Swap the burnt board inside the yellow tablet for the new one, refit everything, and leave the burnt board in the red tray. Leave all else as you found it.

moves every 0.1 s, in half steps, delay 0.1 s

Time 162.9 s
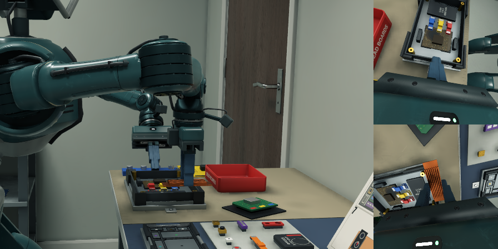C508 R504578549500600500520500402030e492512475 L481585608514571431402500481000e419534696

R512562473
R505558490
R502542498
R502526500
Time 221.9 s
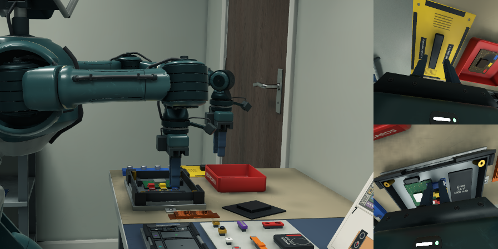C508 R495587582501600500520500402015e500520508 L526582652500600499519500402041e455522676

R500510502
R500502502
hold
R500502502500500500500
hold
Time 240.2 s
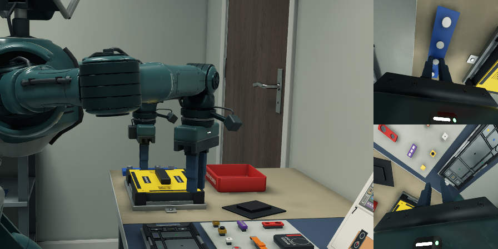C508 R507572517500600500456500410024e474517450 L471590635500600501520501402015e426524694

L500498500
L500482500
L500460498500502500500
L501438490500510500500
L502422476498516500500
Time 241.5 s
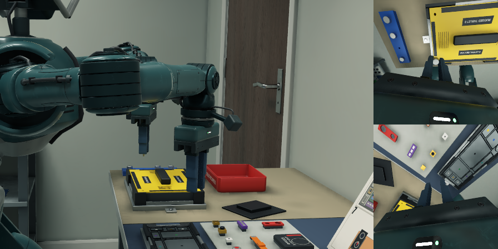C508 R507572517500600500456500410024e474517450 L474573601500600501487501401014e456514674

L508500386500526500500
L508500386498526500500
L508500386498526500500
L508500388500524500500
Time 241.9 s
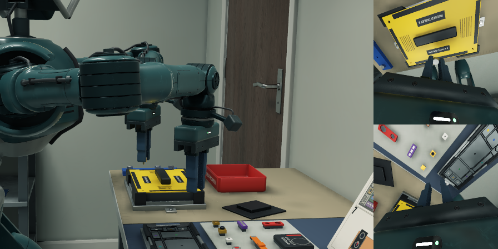C508 R507572517500600500456500410024e474517450 L475573577500600501469501405014e471514652

L507504398500522500500e525498400
L506506414498520500500
L504516444498514500500
L502526474
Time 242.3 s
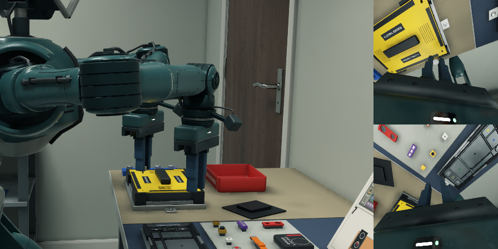C508 R507572517500600500456500410024e474516450 L476573555500600501454501411014e477514631

L502522494
L502510500
hold
hold
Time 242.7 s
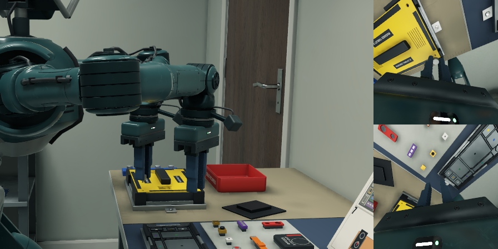C508 R507572517500600500456500410024e474517450 L477577552500600500452500412014e478516627

L500510504
L500518504
L500518502
L500514502
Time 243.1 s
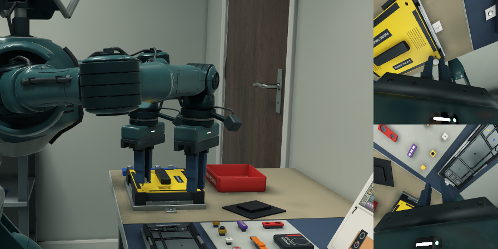C508 R507572517500600500456500410024e474517450 L477580552500600500452500412014e478517628

L500512500
L500510500
L500510500
L500510500
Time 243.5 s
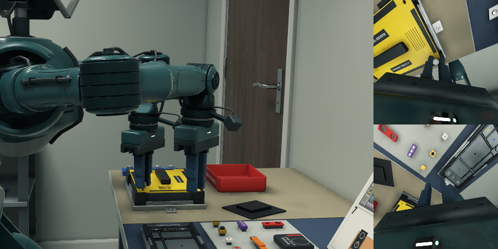C508 R507572517500600500456500410024e474517450 L477582552500600500452500412014e478519628

hold
hold
L500502500500500498510
L500502500500500498509
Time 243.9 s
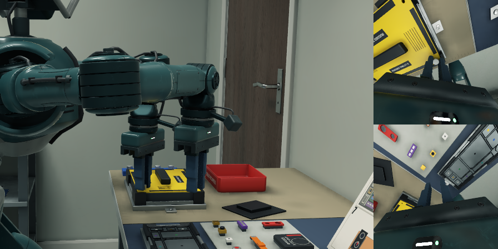C508 R507572517500600500456500410024e474517450 L477583553500600500452500412015e478519628

L500500500500500500500
hold
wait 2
L500498500
L500482500
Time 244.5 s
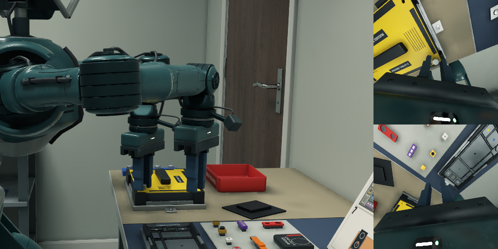C508 R507572517500600500456500410024e474517450 L477583553500600500452500412023e478519628

L500462504500498500500
L500452524500492500500
R498500502 L501452548500484500500
R489500515500492500500 L504468577500480500500
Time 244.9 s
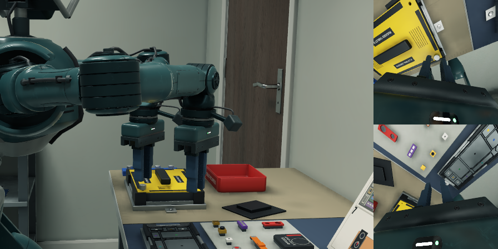C508 R507572517500600500456500410024e474517450 L477577554500600500454500411023e477516630

R476500532500484500500 L505486595500478500500e475484596
R460500549500474500500 L504498605500478500500
R449500562500466500500 L504500605500478500500
R440500574500460500500 L504500605500478500500
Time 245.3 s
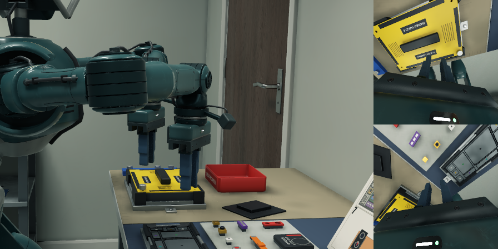C508 R502572523500600500465500406024e476516453 L478572573500600500468500405023e472513648

R436502582500456500500e550484562 L504500605500476500500
R434502585500456502500 L504500607502476500500
R436500584500456502500 L504500605502478500500
R442502574502460502500 L504500605500478502500
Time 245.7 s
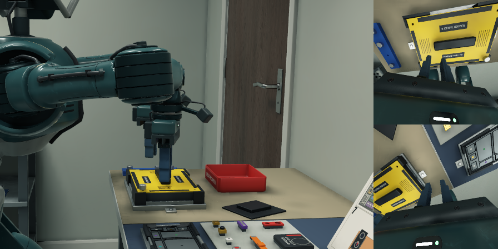C508 R489572540500600499495499400024e486513465 L479572595501600500485500401023e461514669

R451502561502468500500 L504500605500478502500
R465508542502480500500 L504500605500478500500
R480514525 L505502603502478500500e420506558
R491512509 L505506599502478500500e424504547
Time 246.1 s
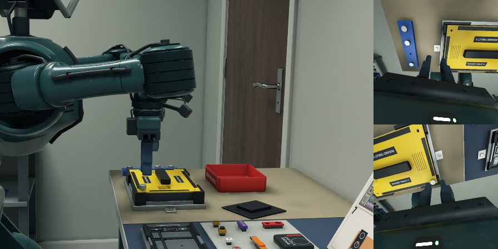C508 R479573553500600500519500402024e494513479 L480572617500600499501499400023e445517684

R498506502500500500500 L505516593502478500500
L503534568500480500500
L501550540500484500500
L501548516
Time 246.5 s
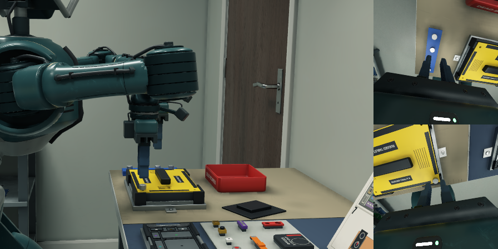C508 R478575554500600500519500402024e495513481 L481576635500600500516500401023e431519692

L502536504
L500520500
L500508500500498500500
hold
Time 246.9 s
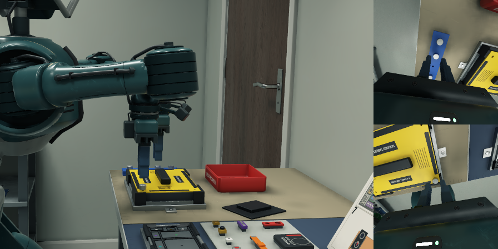C508 R478575554500600500519500402024e495513481 L481584637500600500519500402023e430522693

hold
L500510500
L500520500
L500526498
